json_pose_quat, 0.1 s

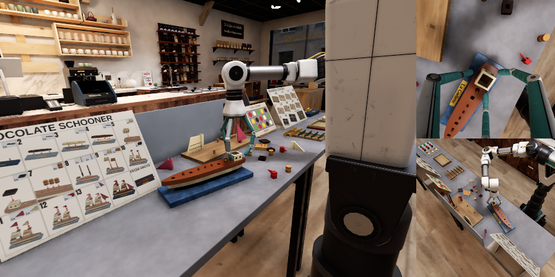R 424 -246 92, -1 -1 -100, -97 23 1, 70, tips 0 -41 199, 36 21 199, -36 21 199. Base. Camera -15 354 386, 66 -69 -30, -73 -68 -3
{"arm": {"position": [0.424, -0.246, 0.092], "rotation": [0.008, 0.622, -0.783, -0.001], "gripper": 0.070, "thumb": [0.000, -0.041, 0.199], "index": [0.036, 0.021, 0.199], "middle": [-0.036, 0.021, 0.199]}, "base": [0.000, 0.000, 0.000]}

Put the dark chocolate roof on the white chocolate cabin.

{"arm": {"position": [0.425, -0.250, 0.121], "rotation": [0.008, 0.615, -0.789, -0.002], "gripper": 0.071, "thumb": [0.000, -0.042, 0.199], "index": [0.035, 0.020, 0.199], "middle": [-0.037, 0.021, 0.199]}}
